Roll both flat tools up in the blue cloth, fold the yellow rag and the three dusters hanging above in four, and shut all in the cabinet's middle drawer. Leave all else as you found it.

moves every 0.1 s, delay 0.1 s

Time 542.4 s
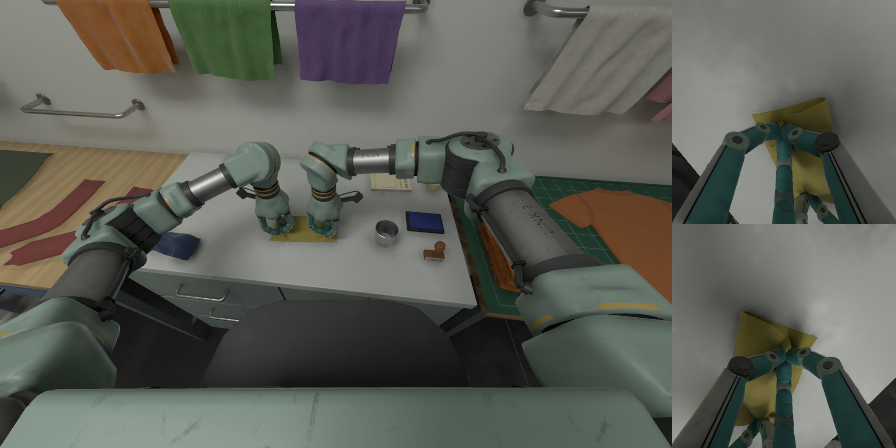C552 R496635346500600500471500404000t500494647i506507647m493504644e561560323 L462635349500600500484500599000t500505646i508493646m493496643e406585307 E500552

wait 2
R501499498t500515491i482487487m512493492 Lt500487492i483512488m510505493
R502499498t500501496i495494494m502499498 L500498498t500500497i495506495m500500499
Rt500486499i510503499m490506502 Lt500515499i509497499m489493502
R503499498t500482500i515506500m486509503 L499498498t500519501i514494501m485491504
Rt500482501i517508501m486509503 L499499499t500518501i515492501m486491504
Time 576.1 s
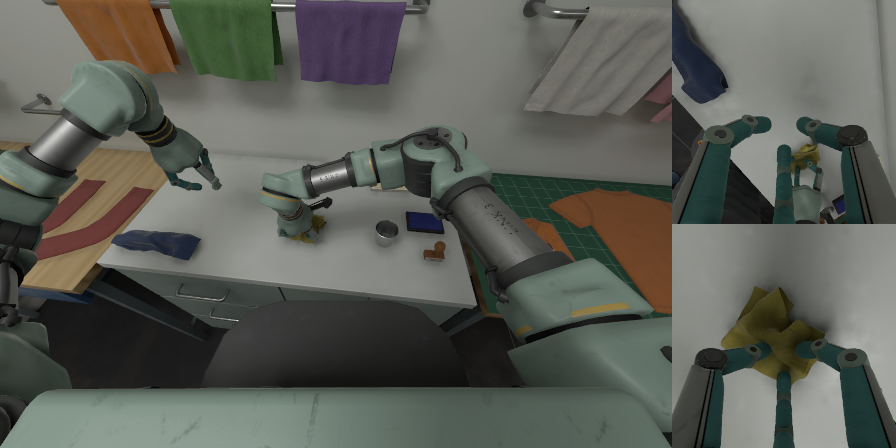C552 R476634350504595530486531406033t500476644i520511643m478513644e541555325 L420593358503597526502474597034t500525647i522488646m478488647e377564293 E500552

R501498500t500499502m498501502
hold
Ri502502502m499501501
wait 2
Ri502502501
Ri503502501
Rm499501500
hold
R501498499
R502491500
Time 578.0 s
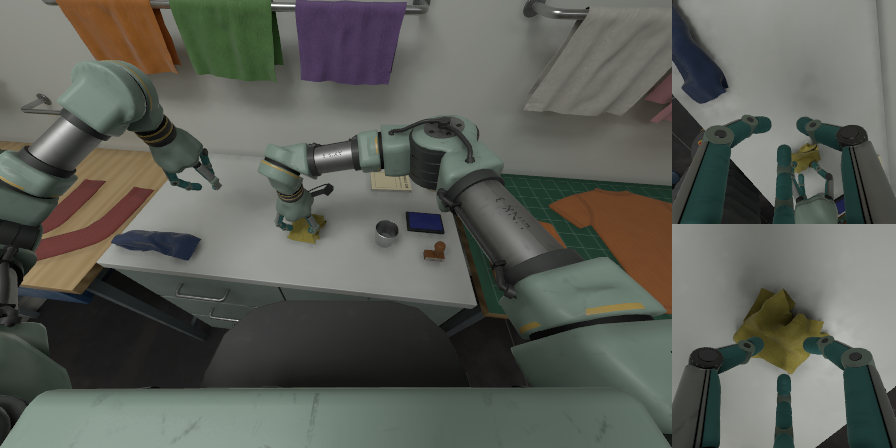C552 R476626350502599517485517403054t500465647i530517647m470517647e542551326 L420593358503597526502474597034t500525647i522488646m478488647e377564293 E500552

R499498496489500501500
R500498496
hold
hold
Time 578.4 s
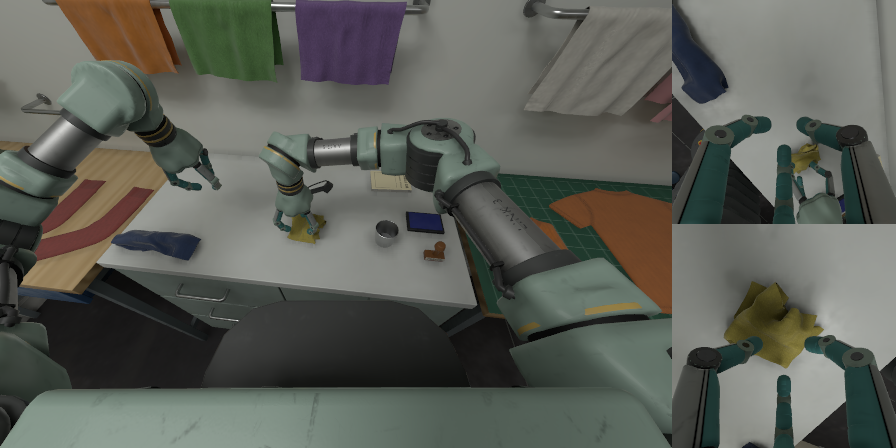C553 R474629347501600506485506401055t500464647i531517647m469518647e540556323 L419597356503597526502474597034t500525647i522488646m478488647e376567290 E500552

hold
R501500499t500505500i496498500m504498500
R502502498499499500500t500512500i489494500m511494500
R502505498t500512500i489494500
R502506497498499501500t500503499i497499499m502499499
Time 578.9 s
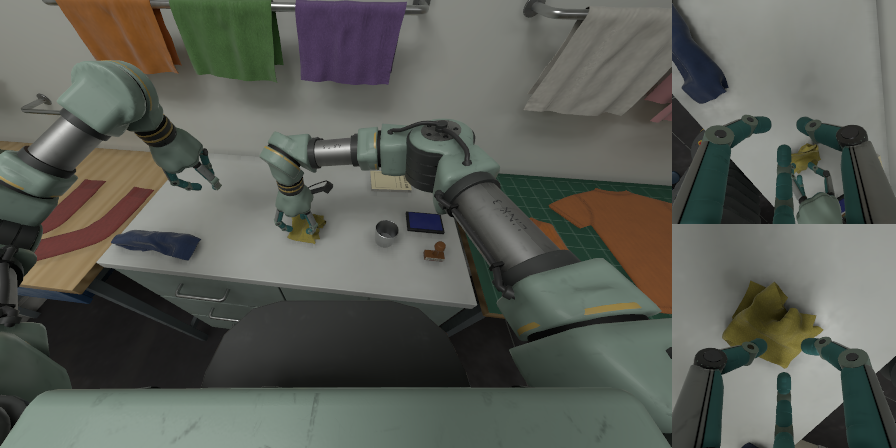C553 R474630347501600504486505401036t500474647i523513647m477513647e540557323 L419597356503597526502474597034t500525647i522488646m478488647e376567290 E500552

R502507497498500501500t500508497i489494496m510494496
R503507497498500501500t500504500i497498500m503498500
R503507497498499500500t500503501
R503507497498499500500t500501500i497498499m502499500
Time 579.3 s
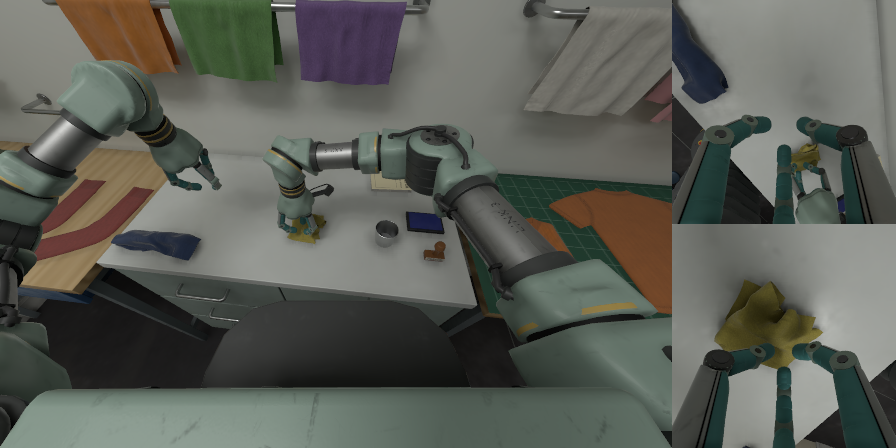C553 R475633346500600502486502401026t500479646i518510646m482511646e541559323 L419597356503597526502474597034t500525647i522488646m478488647e376567290 E500552

R502505497498499500500t500511495i485491492m514492493
R501504498t500500501i501500500m500500501
R501502498t500497502
Ri508505504
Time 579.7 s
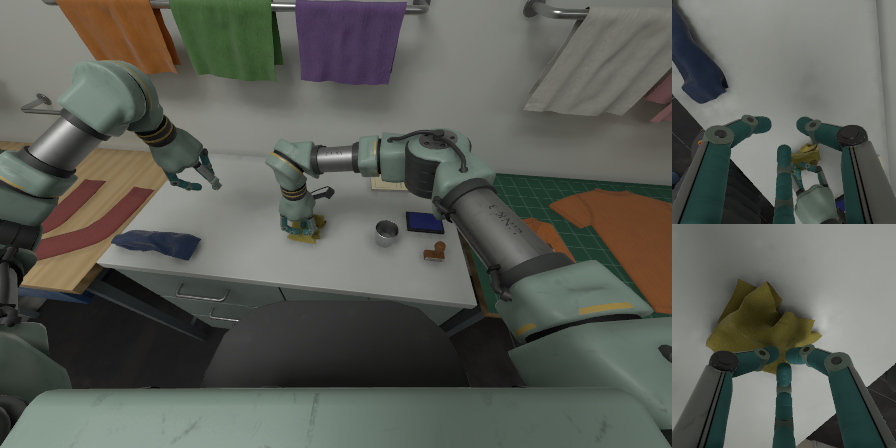C553 R475634346500600500487500401015t500483645i512507644m487508645e541560323 L419597356503597526502474597034t500525647i522488646m478488647e376567290 E500552

hold
hold
R501501499
R501504499
R501506499
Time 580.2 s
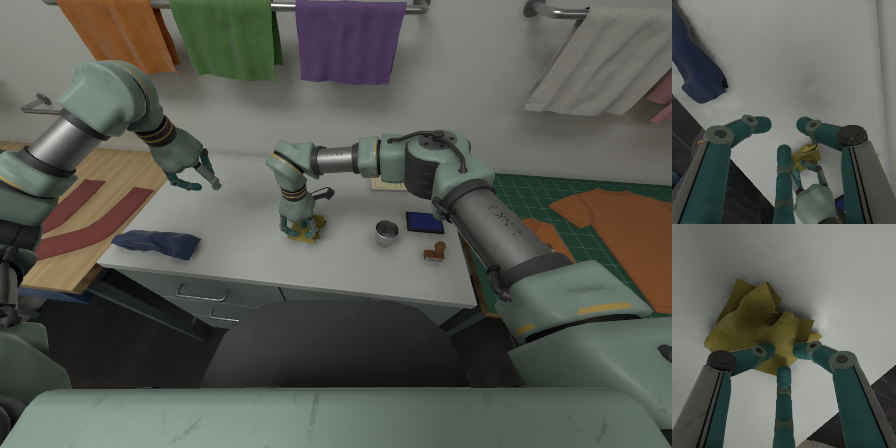C553 R475635345500600500487500401025t500480647i517510646m482510647e541561323 L419597356503597526502474597034t500525647i522488646m478488647e376567290 E500552

R501507499
R501506499
R501505499
R501503499
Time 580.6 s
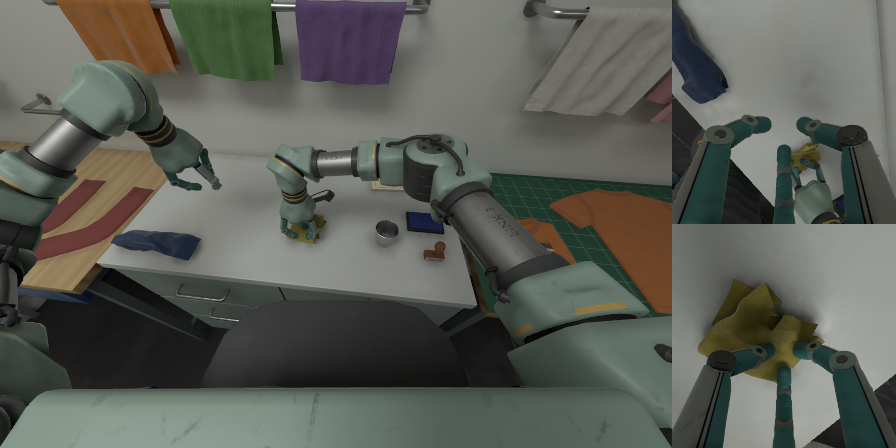C553 R475637345500600500487500401025t500480647i517510646m482510647e540562323 L419597356503597526502474597034t500525647i522488646m478488647e376567290 E500552

hold
hold
hold
Rt500505500i497498500m504497500
hold
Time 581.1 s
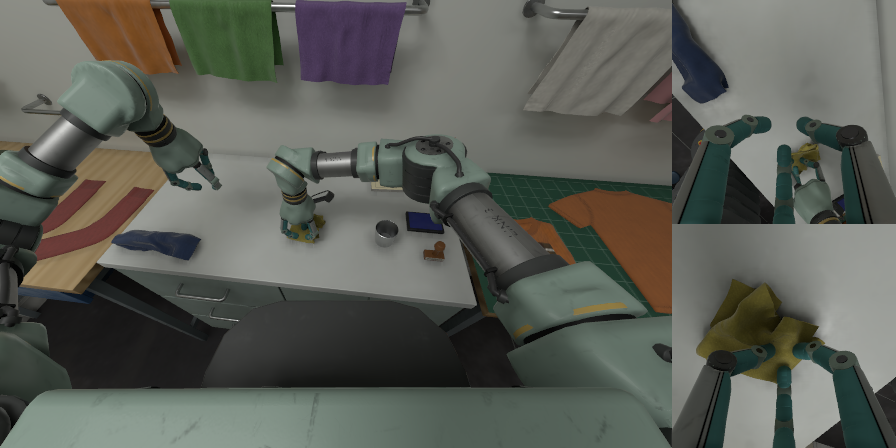C552 R476634348500600500487500401024t500480646i517510646m483510647e541559325 L420593358503597526502474597034t500525647i522488646m478488647e377564293 E500552

Rt500505500i497498500m504497500
Rt500504500i497498500m504498500
Rt500504500m504498500
Rt500504500i497498500m504498500
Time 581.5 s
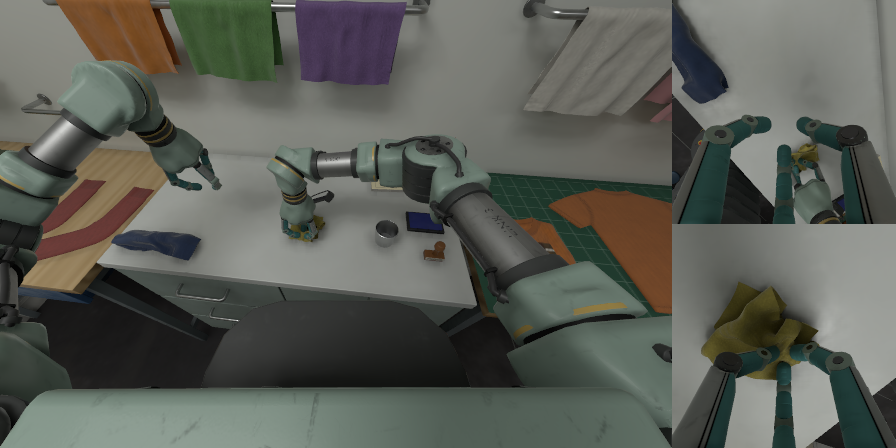C552 R476634348500600501487501401013t500487646i513508646m488507646e541559325 L420593358503597526502474597034t500525647i522488646m478488647e377564293 E500552

R502502498t500504500i497498501m504497500
Rt500505500m504497500
Rt500505500i496498500m504497500
Rt500503500i495497500m505497500
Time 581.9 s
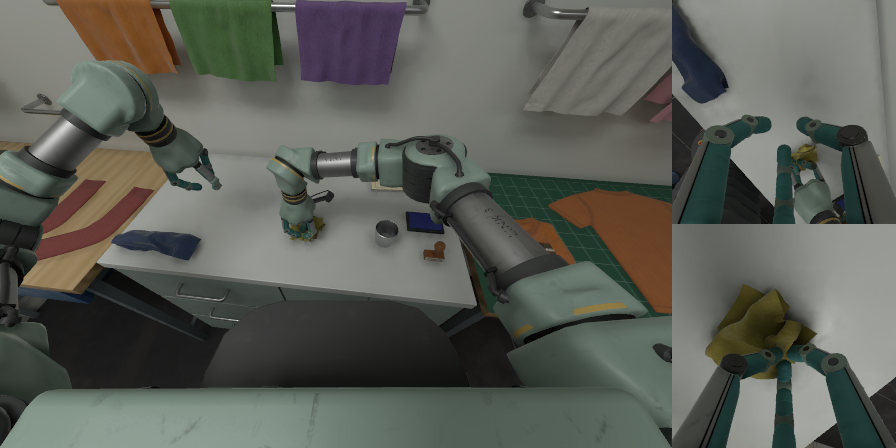C552 R476634348500600501487501401007t500490647i511506647m491506647e541559325 L420593358503597526502474597034t500525647i522488646m478488647e377564293 E500552

Rt500500499m501499499
Ri494496499
Rt500500499i493496499
Rt500505498i495497497m507496497
Rt500509497i492495495m511494495
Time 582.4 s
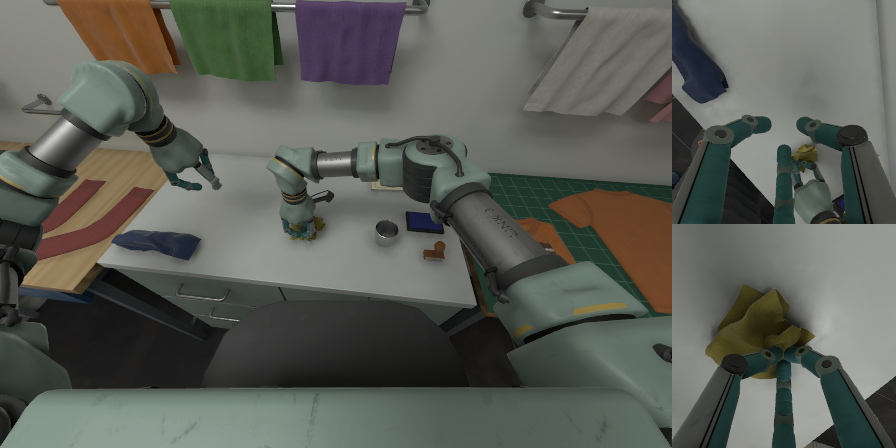C552 R476634348500600500487500401004t500489647i507504648m490505647e541559325 L420593359503597526502474597034t500525647i522488646m478488647e377564293 E500552

Rt500510496i490494493m513493494
Rm512493493
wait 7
Rt500513493i485491489m517490489
R502502499t500517490i480488485m522487485
R502498499
R502493499t500517490m522487484
R502488500
R502484500
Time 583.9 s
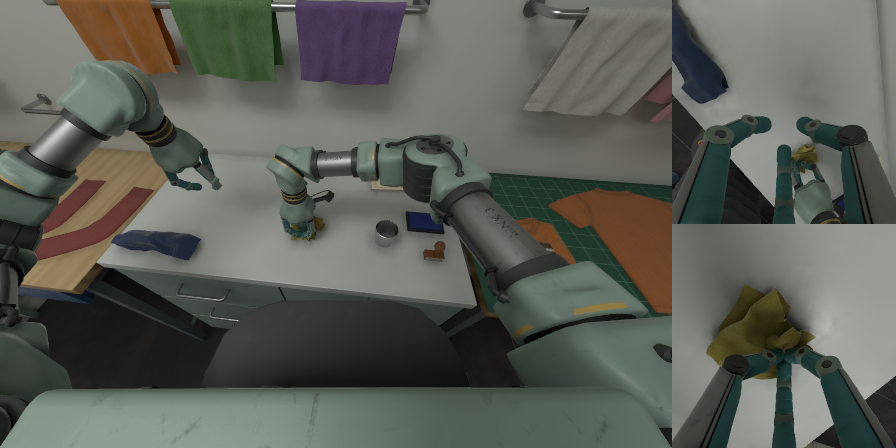C552 R476633348500600500487500401001t500491647i507504647m492505647e541558325 L420593358503597526502474597034t500525647i522488646m478488647e377564293 E500552

R501482500i480488485
R501483500
R501488500
hold
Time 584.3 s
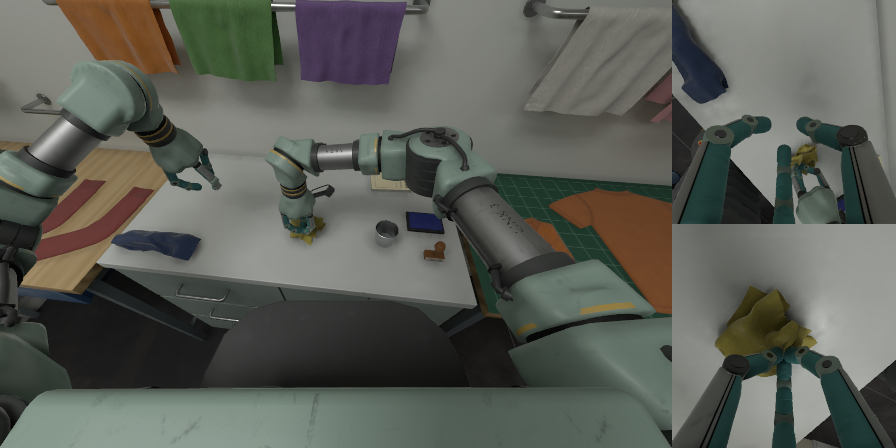C553 R475632346500600500487500401001t500491647i507504647m493504647e541559323 L419597356503597526502474597034t500525647i522488646m478488647e376567290 E500552

hold
hold
R501492499
R501485498
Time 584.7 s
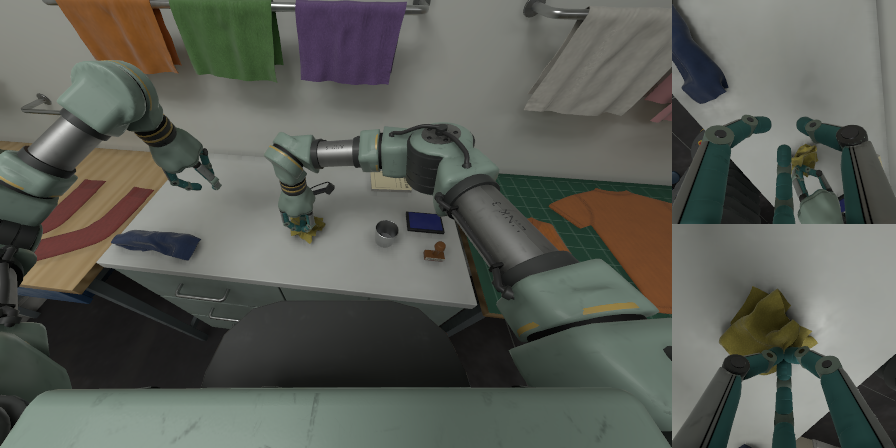C553 R475631346500600500487500401001t500491647i507504647m493504647e541558323 L419597356503597526502474597034t500525647i522488646m478488647e376567290 E500552

R501475498
R501468497
R501463496
R501461495
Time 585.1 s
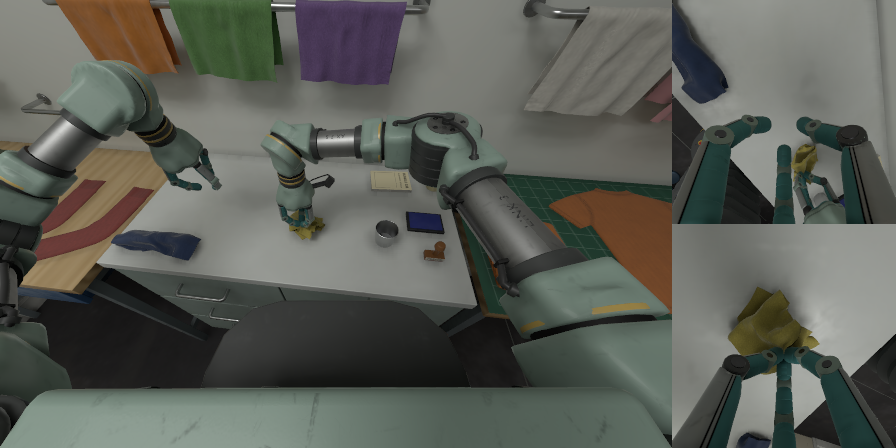C553 R475624346500600500487500401001t500491647i507504647m493504647e541554323 L419597356503597526502474597034t500525647i522488646m478488647e376567290 E500552

R500461494
R501461494
R501462491
R501462489499499500500
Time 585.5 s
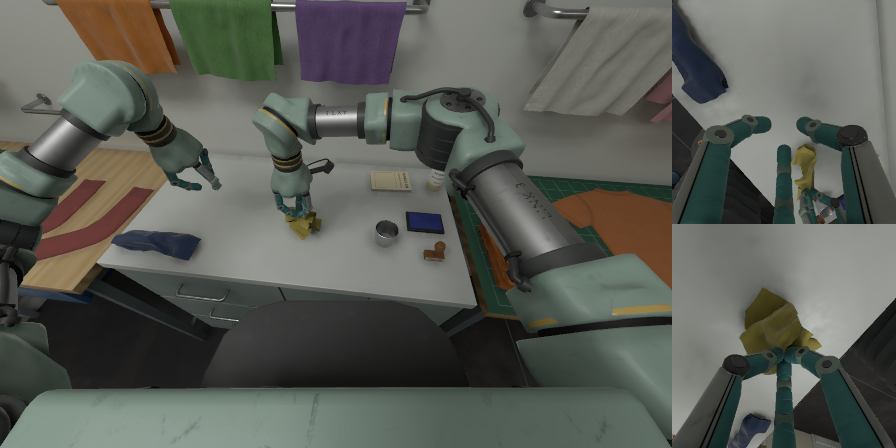C553 R475610344500600500487500401001t500491647i507504647m493504647e542543323 L419597356503597526502474597034t500525647i522488646m478488647e376567290 E500552

R500463486
R500464484
R500465481500499500500
R500467480
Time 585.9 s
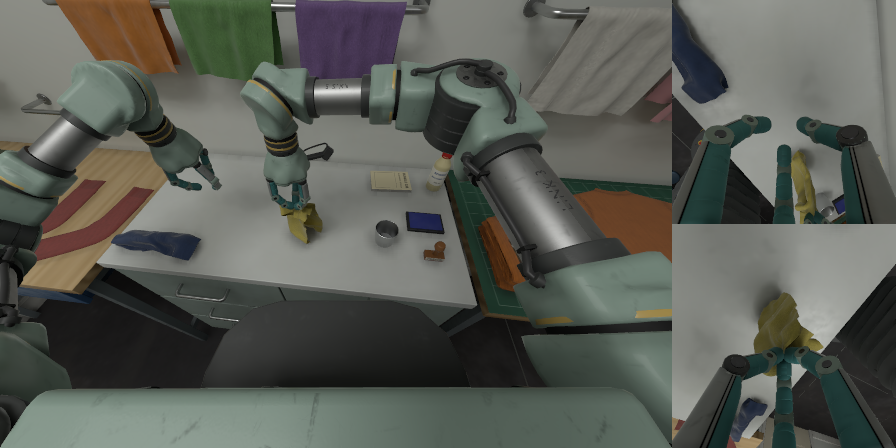C553 R475599340500600500488500401001t500491647i507504647m493504647e543535322 L419597356503597526502474597034t500525647i522488646m478488647e376567290 E500552

R500473482
R501479486
R501487491
hold
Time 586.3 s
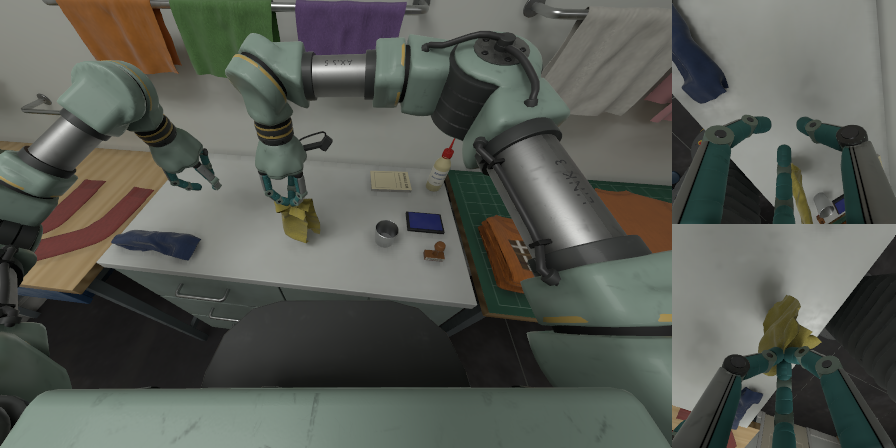C552 R476587337500600500488500401001t500491647i507504647m493504647e545527323 L420593358503597526502474597034t500525647i522488646m478488647e377564293 E500552

hold
hold
hold
hold
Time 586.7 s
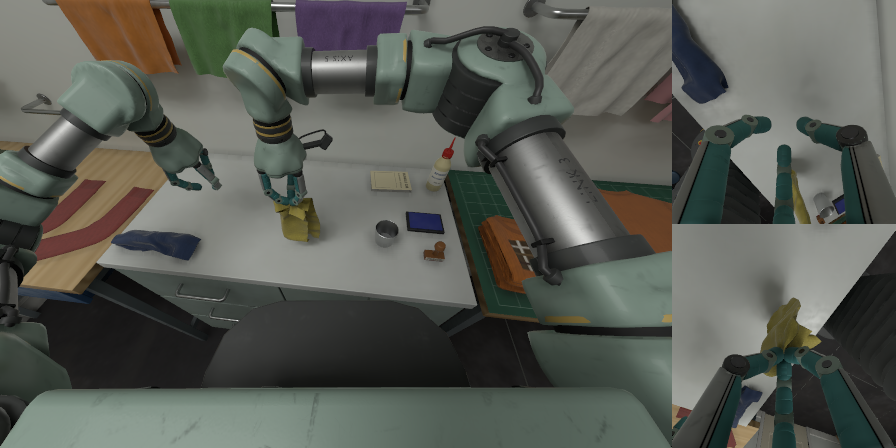C553 R474591335500600500489500401001t500491647i507504647m493504647e544530321 L419597356503597526502474597034t500525647i522488646m478488647e376567290 E500552

hold
hold
hold
hold
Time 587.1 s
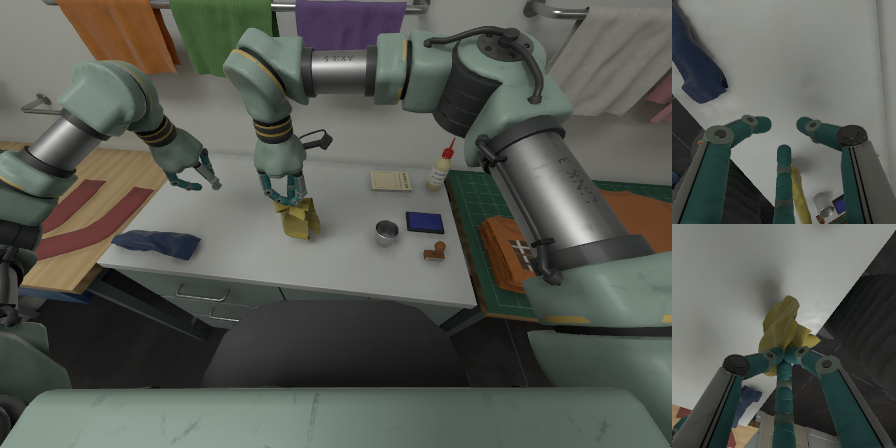C552 R476587337500600500488500401001t500491647i507504647m493504647e545526323 L420593358503597526502474597034t500525647i522488646m478488647e377564293 E500552

hold
hold
hold
hold
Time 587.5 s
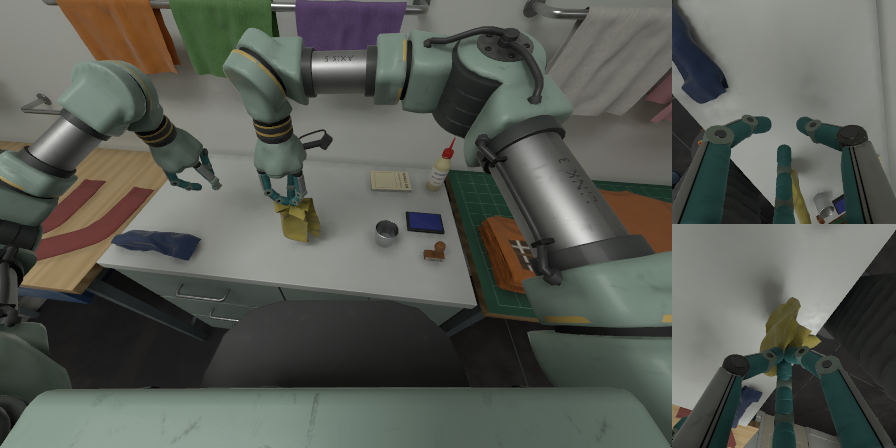C553 R474591335500600500489500401001t500491647i507504647m493504647e544530321 L419597356503597526502474597034t500525647i522488646m478488647e376567290 E500552

hold
hold
hold
hold
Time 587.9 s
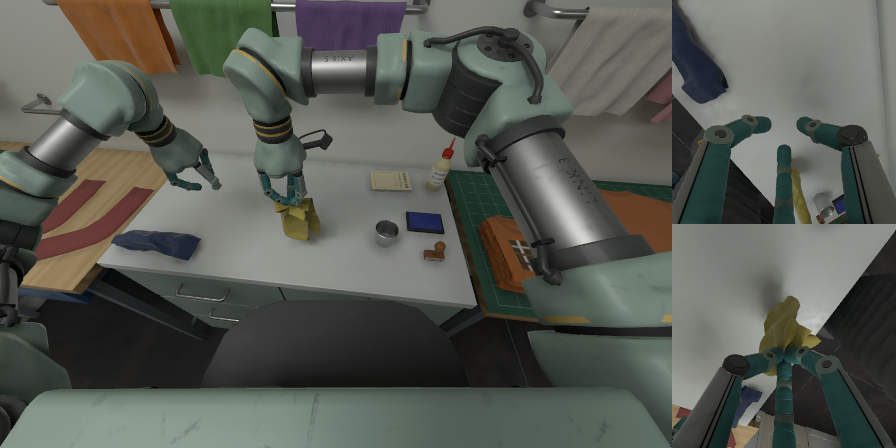C553 R474591335500600500489500401001t500491647i507504647m493504647e544530321 L419597356503597526502474597034t500525647i522488646m478488647e376567290 E500552

hold
hold
R501499499500499500500
R500499499
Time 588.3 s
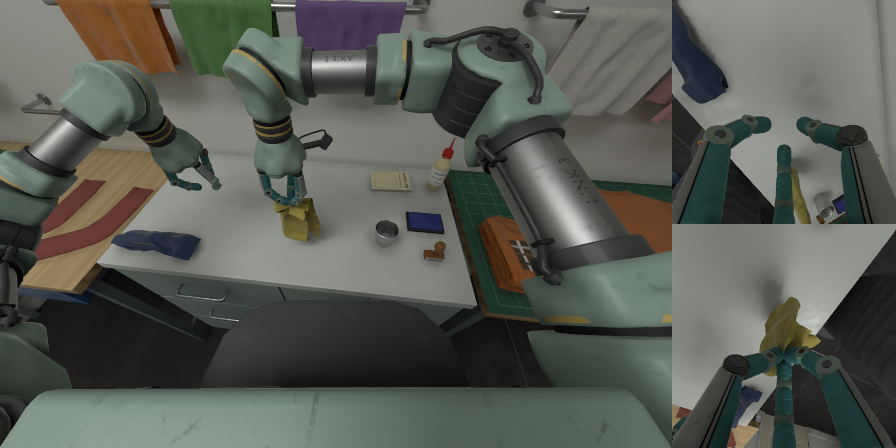C553 R474591335500600500489500401001t500491647i507504647m493504647e544530321 L419597356503597526502474597034t500525647i522488646m478488647e376567290 E500552

R500499499500497500500
R499498499500496500500
R499498499500495500500
R498498500500495500500
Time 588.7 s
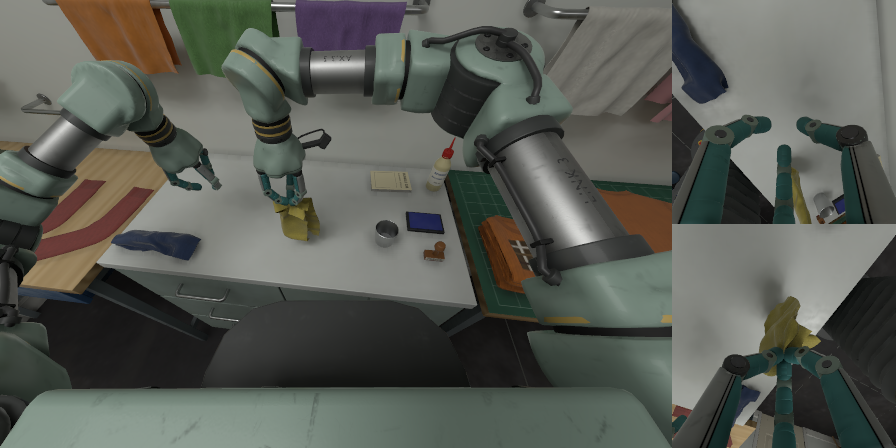C553 R474591335500600500492500400001t500491647i507504647m493504647e543530320 L419597356503597526502474597034t500525647i522488646m478488647e376567290 E500552

R498499500500493500500
R497499500501492500500
R497499500501491500500
R496499501501490501500
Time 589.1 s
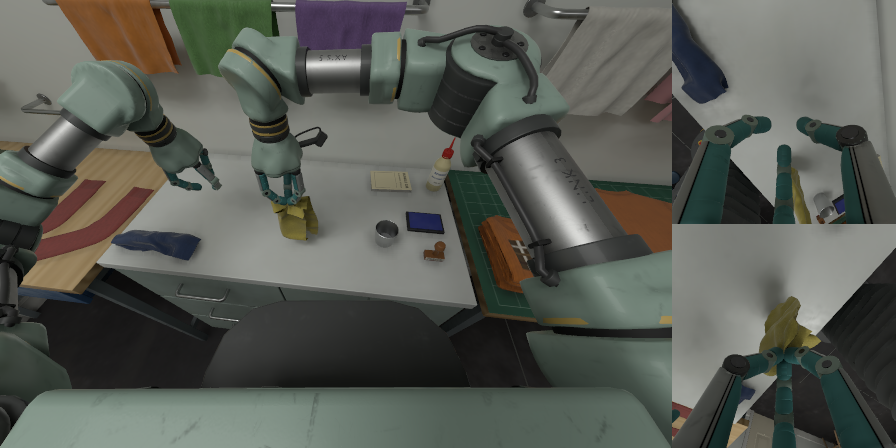C553 R473591335500600500500500400001t500491647i507504647m493504647e542530320 L419597356503597526502474597034t500525647i522488646m478488647e376567290 E500552

R496499501500490501500
R495499501500489500500
R495499501500488500500
R495499501500487500500
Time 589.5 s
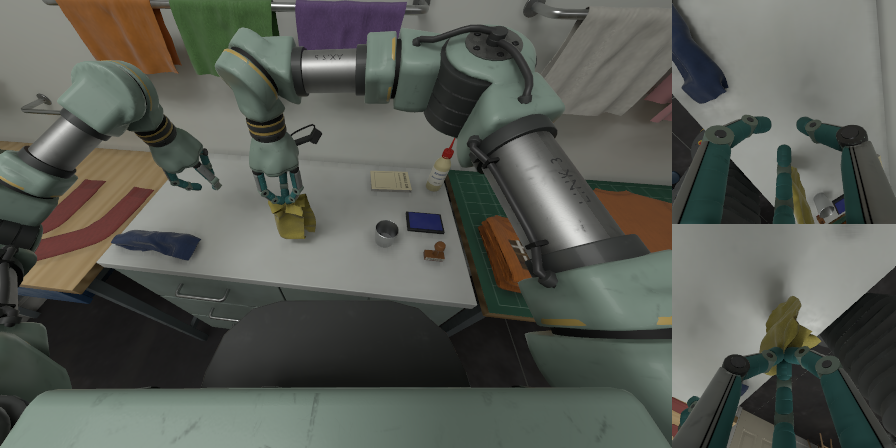C552 R472587338500600500513500401001t500491647i507504647m493504647e541526322 L420593358503597526502474597034t500525647i522488646m478488647e377564293 E500552

R495499501500487500500
R496499501500487500500
R495499502500487500500
R495499502500487500500
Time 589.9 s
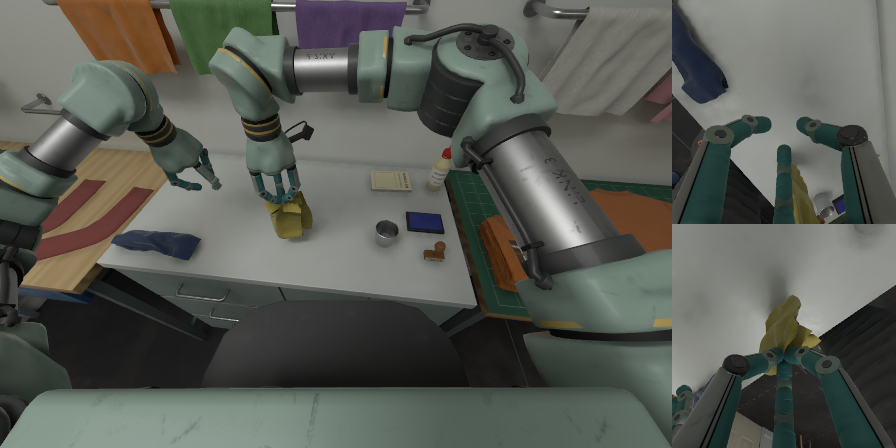C553 R469591337500600500527500404001t500491647i507504647m493504647e537529319 L419597356503597526502474597034t500525647i522488646m478488647e376567290 E500552

R495499502500487500500
R496499502500487500500
R496499502500487501500
R496499501500487501500
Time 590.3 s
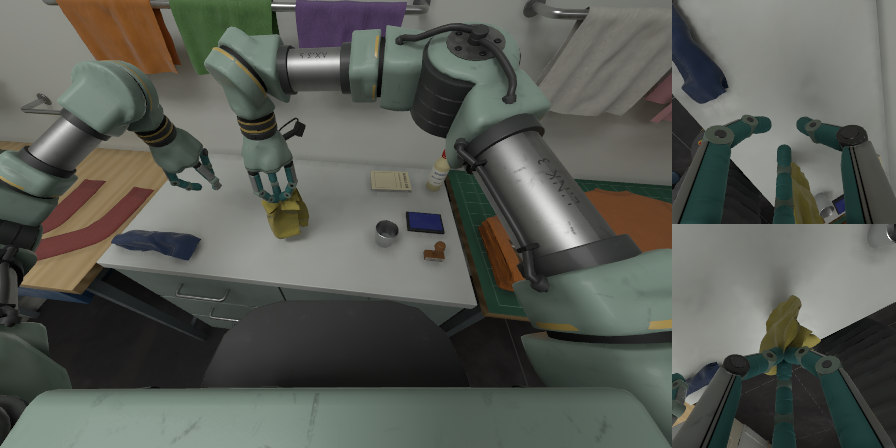C553 R467591338500600500539500408001t500491647i507504647m493504647e536529319 L419597356503597526502474597034t500525647i522488646m478488647e376567290 E500552

R496500501500487500500
R496500502501486500500
R496500502501486500500
R496499503501487500500
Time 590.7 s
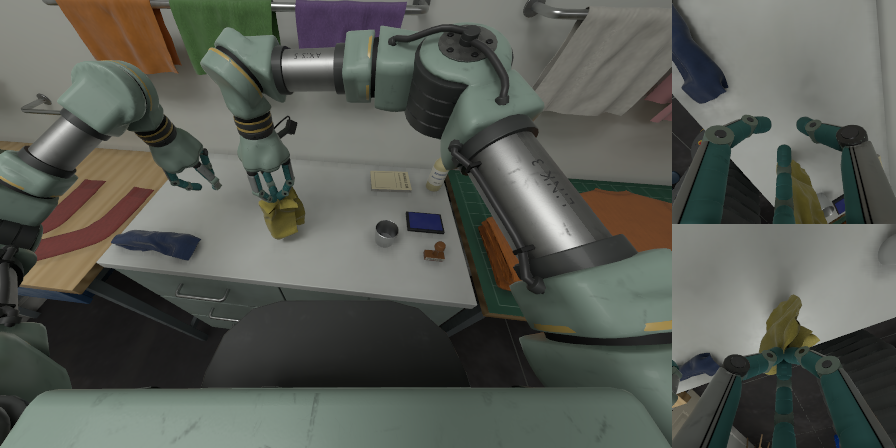C553 R466591339500600500553500415001t500491647i507504647m493504647e533529318 L419597356503597526502474597034t500525647i522488646m478488647e376567290 E500552

R496499502500487500500
R496499502500487500500
R497500502500486500500
R497500502500486500500
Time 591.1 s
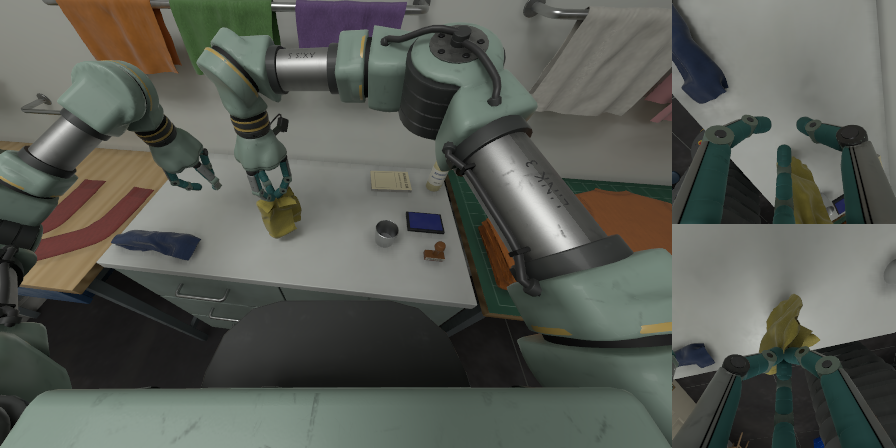C553 R464592340500600500566500425001t500491647i507505647m493504647e531529318 L419597356503597526502474597034t500525647i522488646m478488647e376567290 E500552

R497500502500487501500
R496499502500487501500
R496500503500487500500
R497500503500487500500
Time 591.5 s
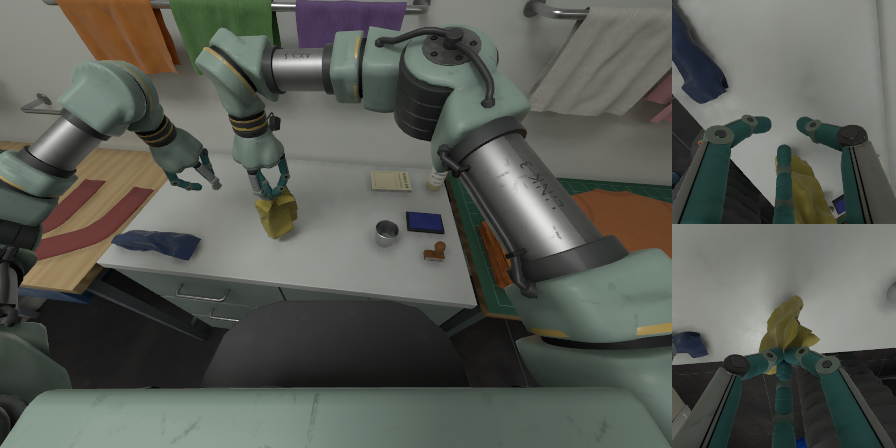C553 R462592341500600500577500436001t500491647i507505647m493504647e529529317 L419597356503597526502474597034t500525647i522488646m478488647e376567290 E500552

R497500504500487500500
R497500504501487500500
R497501504501486500500
R497501504500486500500
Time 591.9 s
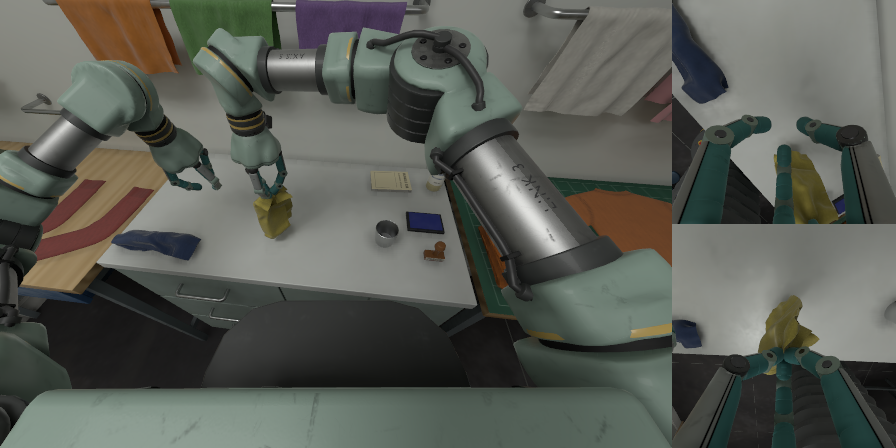C552 R462589345500600500584500446001t500491647i506505647m493504647e529526319 L420593358503597526502474597034t500525647i522488646m478488647e377564293 E500552

R497501504500486500500
R497501504500487500500
R497502504500487500500
R497502504500487500500
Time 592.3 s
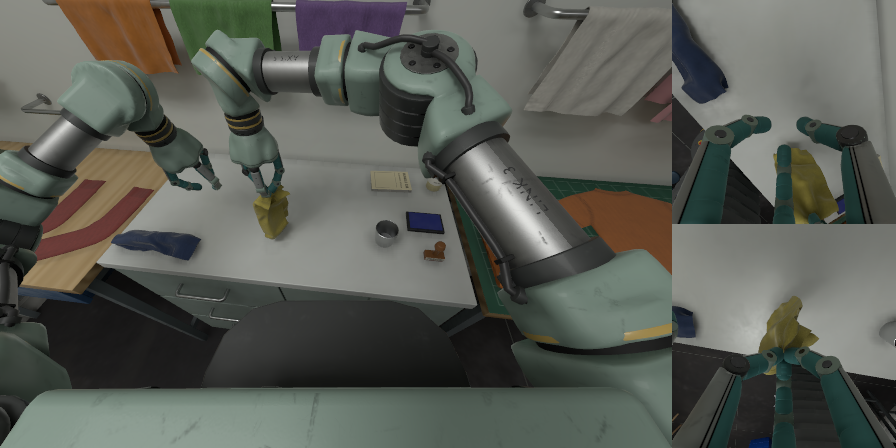C553 R459593345500600500592500462001t500491647i506505647m493504647e524530316 L419597356503597526502474597034t500525647i522488646m478488647e376567290 E500552

R498502503500487501500
R499503502500487501500
R500503502501487501500
R501504501501487500500
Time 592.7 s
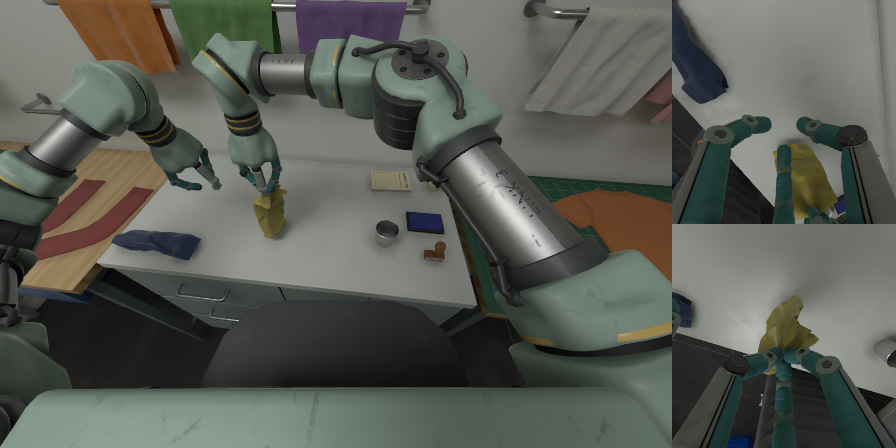C552 R460591348500600500596500474001t500491647i506505647m493504647e524527318 L420593358503597526502474597034t500525647i522488646m478488647e377564293 E500552

R503505500500490500500
R506508498500493500500
R513512497
R520515497
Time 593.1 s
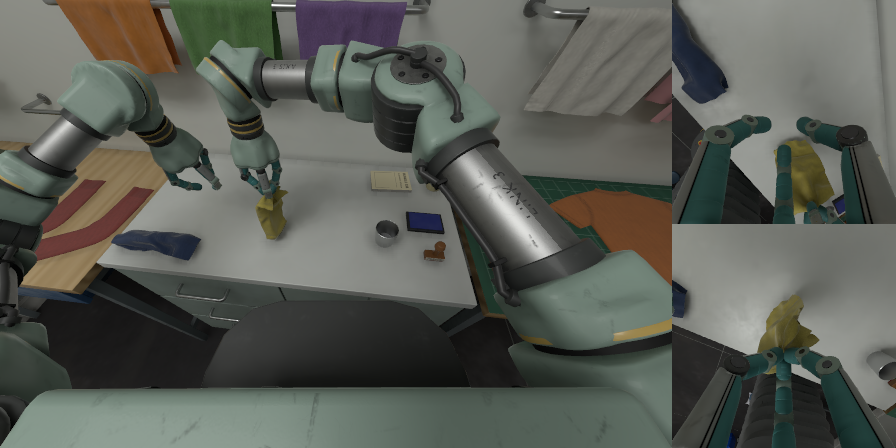C552 R460593349500600500599500484001t500491647i506505647m493504647e524529318 L420593358503597526502474597034t500525647i522488646m478488647e377564293 E500552

R525518496e525513511
R527520496e527515511
R526521495
R524520496
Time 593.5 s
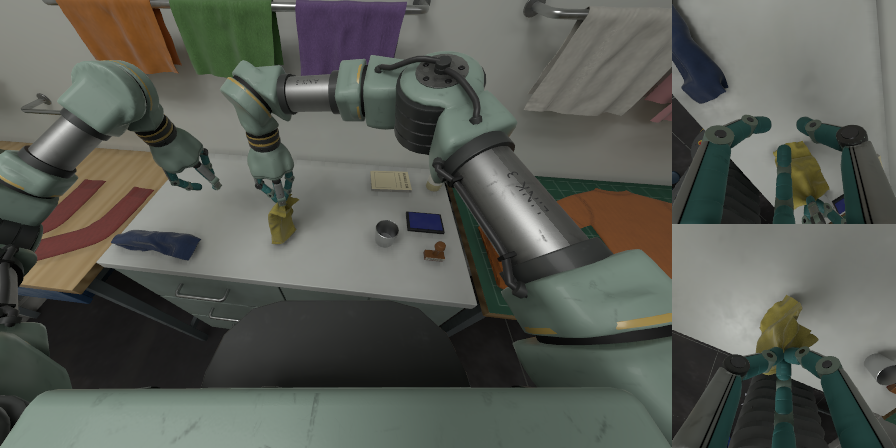C553 R467604346500600500599500485001t500491647i506505647m493504647e533536320 L419597356503597526502474597034t500525647i522488646m478488647e376567290 E500552

R522519496
R522519496
R522519496
R522520497
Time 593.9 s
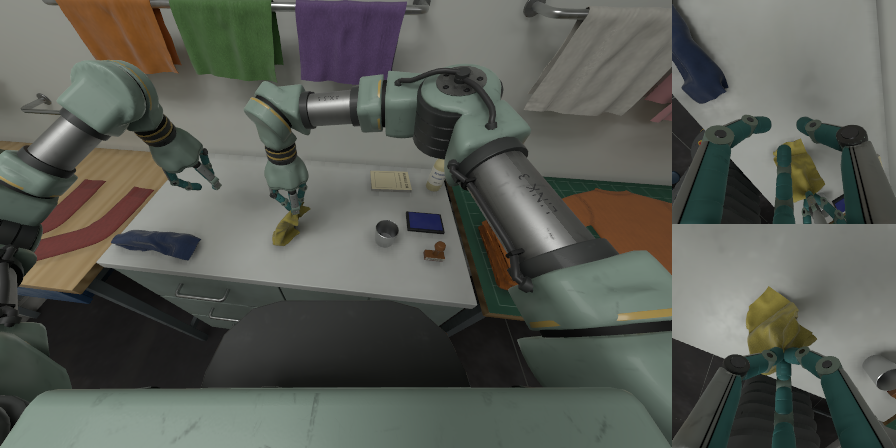C553 R474611345500600500599500485001t500491647i506505647m493504647e541540322 L419597356503597526502474597034t500525647i522488646m478488647e376567290 E500552

R522519497
R521519497
R521519496
R521519497
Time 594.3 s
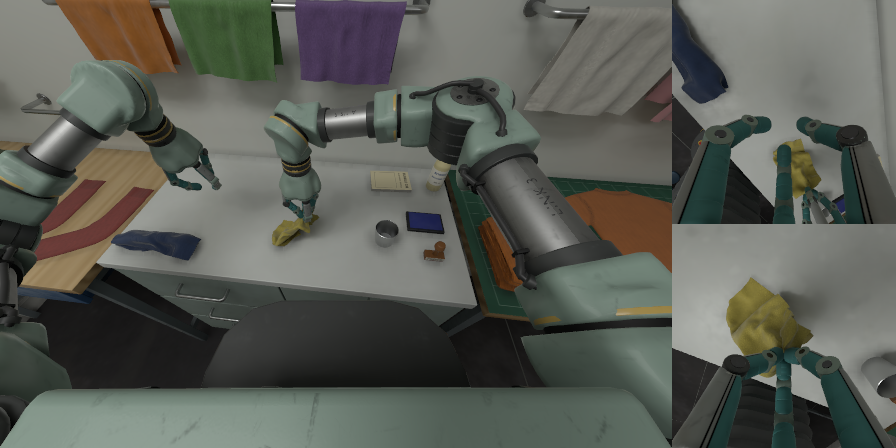C553 R480617344500600500599500485001t500491647i506505647m493504647e545543323 L419597356503597526502474597034t500525647i522488646m478488647e376567290 E500552

R521519496
R522519496
R521518497
R521518497
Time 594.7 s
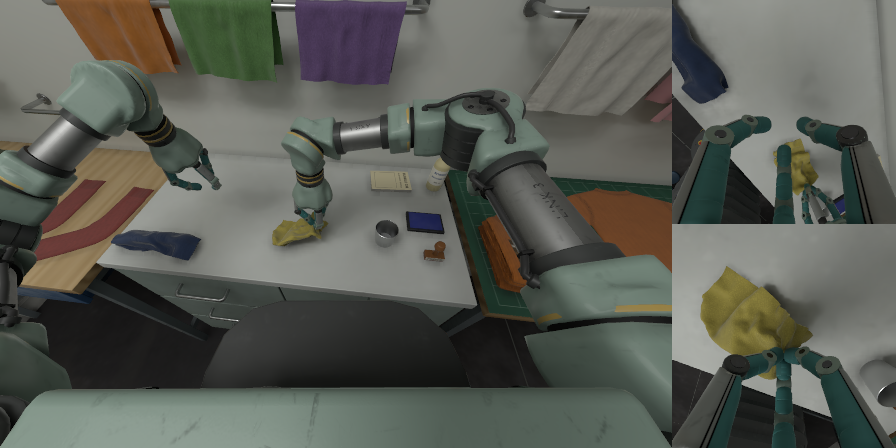C553 R487624343500600500599500485001t500491647i506505647m493504647e553547324 L419597356503597526502474597034t500525647i522488646m478488647e376567290 E500552

R520517496
R519516497
R519514497
R519513497
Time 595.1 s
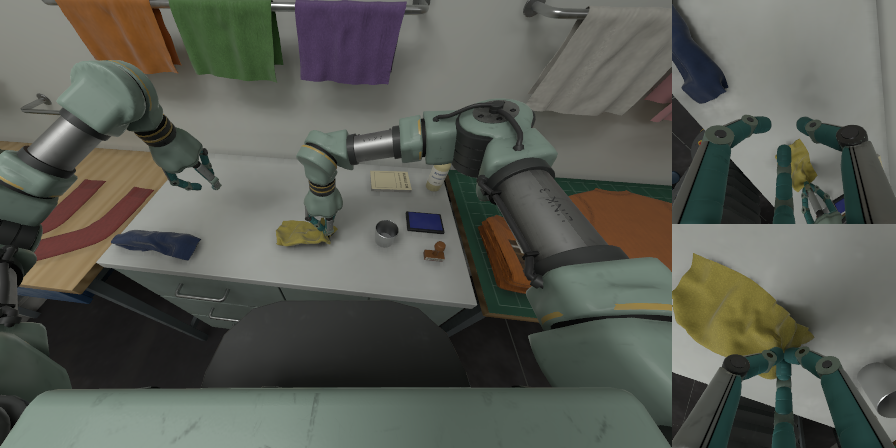C553 R493630343500600500599500485001t500491647i506505647m493504647e559550324 L419597356503597526502474597034t500525647i522488646m478488647e376567290 E500552

R518512497
R517511497
R515510497
R514508497
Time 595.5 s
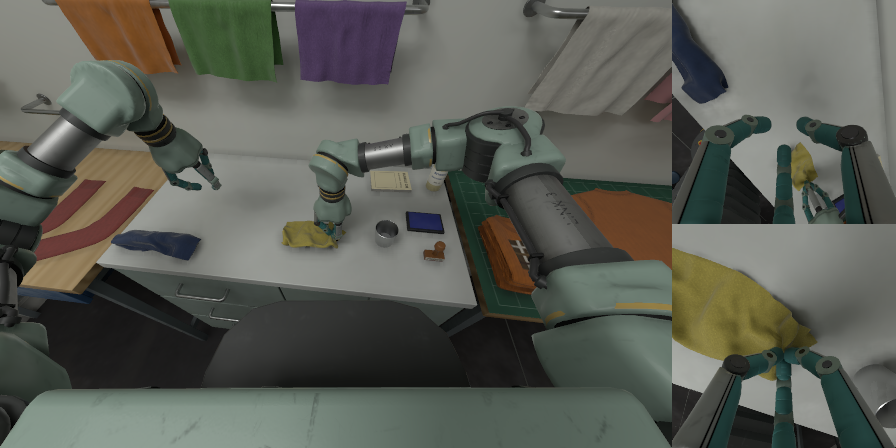C553 R498633342500600500599500485001t500491647i506505647m493504647e562552324 L419597356503597526502474597034t500525647i522488646m478488647e376567290 E500552

R513507497
R512506498
R511505498
R509504498
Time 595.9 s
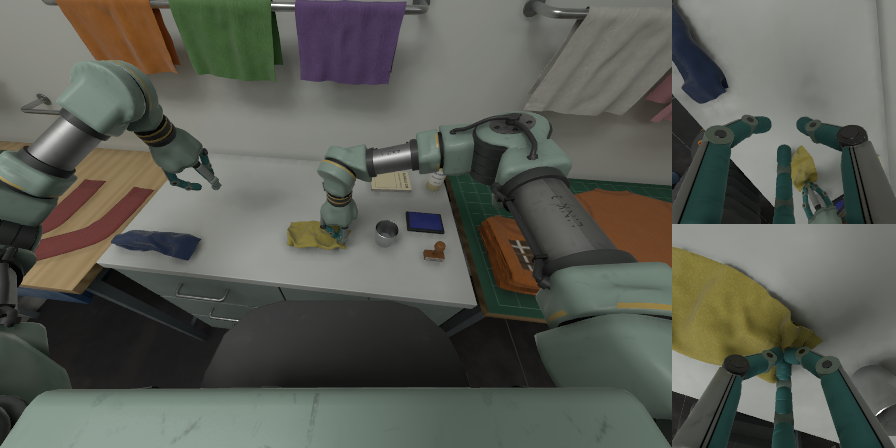C553 R502636342500600500599500485001t500491647i506505647m493504647e567554323 L419597356503597526502474597034t500525647i522488646m478488647e376567290 E500552

R506502498
R504501498
R503500499
hold
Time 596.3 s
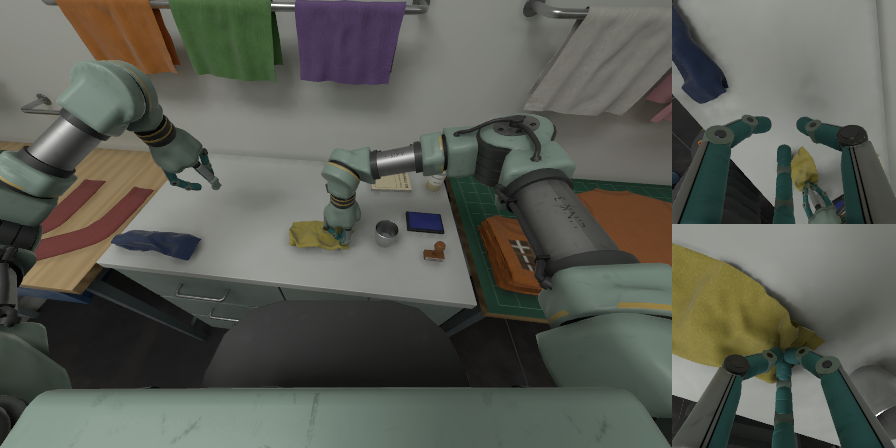C553 R504637341500600500599500485001t500491647i506505647m493504647e568554323 L419597356503597526502474597034t500525647i522488646m478488647e376567290 E500552

hold
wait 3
L505501498499499500500
L511505497498497499500
L520512496496494497500
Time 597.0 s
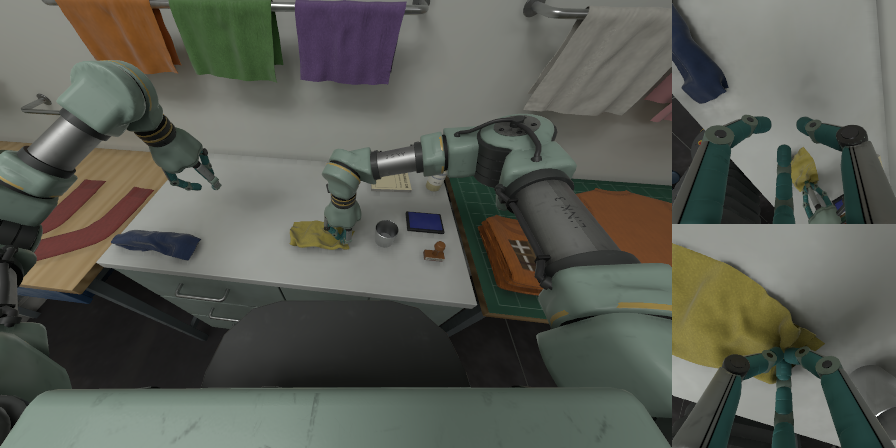C553 R504637342500600500599500485001t500491647i506505647m493504647e568555323 L419597356503597525501475597034t500525647i522488646m478488647e376567291 E500552

L527517495494492495500
L532521493493490493500e515514513
L535522493492489493500
L536523492492488493500
